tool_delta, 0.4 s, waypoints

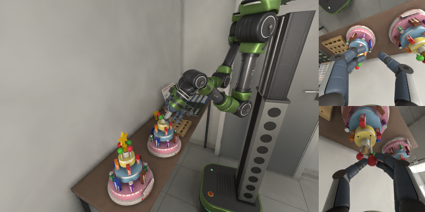R 29 404 815, -48 87 -14, 30 1 -95, 16, tips 0 -17 145, 12 15 147, -12 16 146. L 45 382 636, -21 94 27, -79 0 -61, 27, tips 0 23 145, 12 -22 147, -12 -21 147. Base. Camera 1514, -2 42 91, 100 5 0

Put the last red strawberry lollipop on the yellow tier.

R506498511498499501485t500508497i500493498m500493498 L500500500500500500499t500499500i500500500m500500500 B500500500
